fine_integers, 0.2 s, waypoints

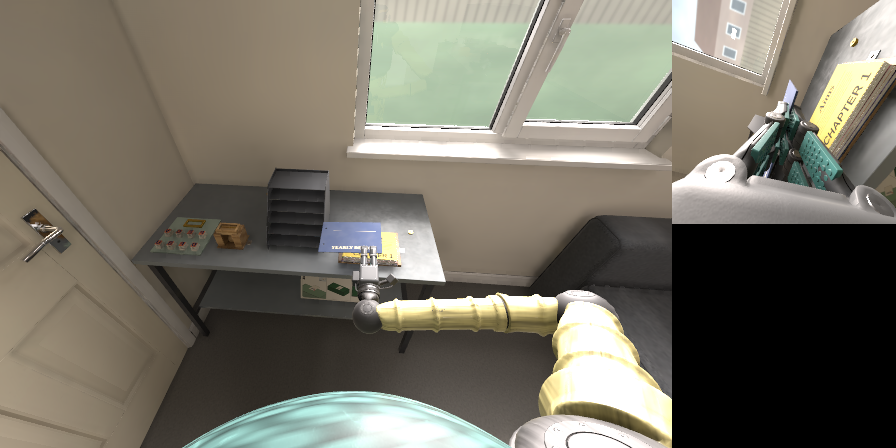R 673 -234 149, 96 -28 -1, -2 -6 -100, 2. Base. Head -11 43. Camera 132 -17 808, 72 -14 -68, -19 -98 0
67318,-23402,14875,-11137,14015,-14566,172,0,0,0,-1943,7497

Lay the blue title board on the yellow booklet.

66408,-27673,14438,-11239,14003,-14760,0,15,-2,0,-1935,7488
